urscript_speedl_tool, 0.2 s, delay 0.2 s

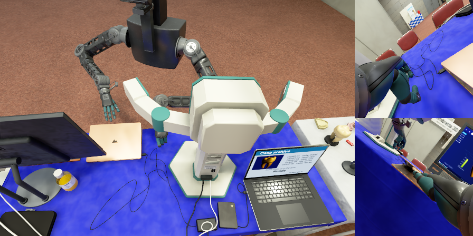R -381 917 783, 12 93 -35, 31 -37 -88, 30, tips 55 104 74, 27 144 97, 4 153 102, -18 145 97. L -69 862 545, 2 99 -17, -9 17 98, 14, tips 17 -26 107, 17 -68 108, 6 -44 74, -10 -40 66. Base. Camera 1624, 2 77 64, 100 -3 0

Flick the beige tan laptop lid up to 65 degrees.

speedl(in_tool([0.000, 0.001, 0.003, 0.00, 0.00, 0.00]), a=5) # right
rq_move(176) # right
set_thumb([0.000, 0.000, 0.000]) # right
set_index([0.000, 0.000, 0.000]) # right
set_middle([0.000, 0.000, 0.000]) # right
set_ring([0.000, 0.000, 0.000]) # right
speedl(in_tool([0.000, 0.000, 0.000, 0.00, 0.00, 0.00]), a=5) # left
rq_move(216) # left
set_thumb([0.000, 0.000, 0.000]) # left
set_index([0.000, 0.000, 0.000]) # left
set_middle([0.000, 0.000, 0.000]) # left
set_ring([0.000, 0.000, 0.000]) # left
set_base([0.000, 0.000, 0.00])
